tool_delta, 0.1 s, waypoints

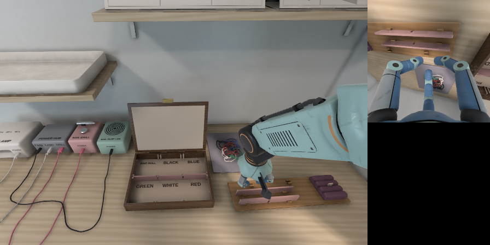R 232 528 339, 21 96 17, -88 11 46, 27, tips 0 -22 147, 18 11 146, -19 10 147. Base. Head -8 40. Camera 1407, 0 64 77, 100 0 0

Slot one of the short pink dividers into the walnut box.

R503479518507515497499t500501500i500500500m500500500 B501500500 E500499
